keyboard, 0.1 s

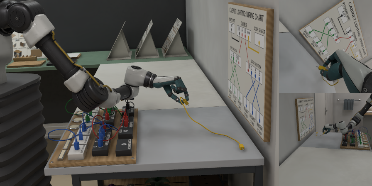R 153 442 1552, 53 77 -35, 83 -55 5, 2, tips 17 34 125, 16 57 126, 7 44 65, -10 42 58, -22 41 53. Base. Camera 1363, -1 25 97, 100 6 0

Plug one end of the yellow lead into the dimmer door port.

> a2 w11 q1 x2 B 0 1 -0.8
